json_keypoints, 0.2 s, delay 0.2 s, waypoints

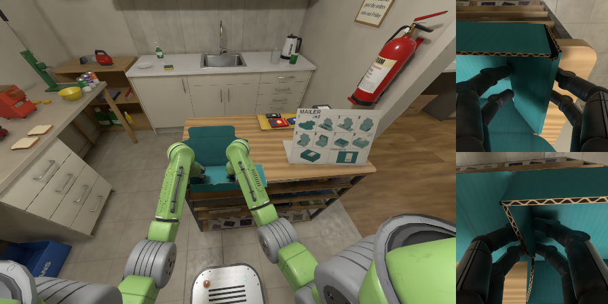R 538 -89 880, 22 -2 -98, 6 100 -1, 0, tips 19 -7 145, 18 6 145, -18 7 145, -18 -8 147. L 536 119 905, 28 -1 -96, 4 100 0, 48, tips 18 29 147, 18 -35 147, -18 -33 147, -18 29 147. Base. Head -6 48. Camera 105 -8 1550, 67 -7 -74, -10 -99 0
{"right": {"points": [512.4, -87.1, 997.6, 537.9, -99.2, 880.5, 539.0, -79.3, 880.4], "thumb": [18.5, -7.5, 144.9], "index": [18.4, 6.2, 144.9], "middle": [-18.4, 6.6, 145.4], "ring": [-18.4, -7.8, 146.7]}, "left": {"points": [502.9, 120.0, 1020.4, 537.5, 152.7, 905.2, 534.7, 85.0, 905.0], "thumb": [18.4, 29.2, 146.6], "index": [18.4, -34.5, 146.7], "middle": [-18.4, -33.1, 146.8], "ring": [-18.4, 29.4, 146.8]}, "base": [0.0, 0.0, 0.000], "head": [-0.100, 0.841]}

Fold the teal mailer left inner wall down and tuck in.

{"right": {"points": [510.1, -85.8, 976.9, 536.0, -97.5, 859.8, 537.1, -77.6, 859.8], "thumb": [18.4, 2.0, 142.5], "index": [18.4, -5.8, 140.5], "middle": [-18.4, -4.1, 140.6], "ring": [-18.4, 5.9, 140.0]}, "left": {"points": [474.4, 120.8, 1014.5, 540.6, 149.9, 913.7, 538.1, 86.6, 913.6], "thumb": [18.4, 29.4, 146.2], "index": [18.4, -31.0, 146.6], "middle": [-18.4, -28.6, 146.8], "ring": [-18.4, 29.0, 146.9]}, "base": [0.0, -0.4, 0.001], "head": [-0.102, 0.841]}
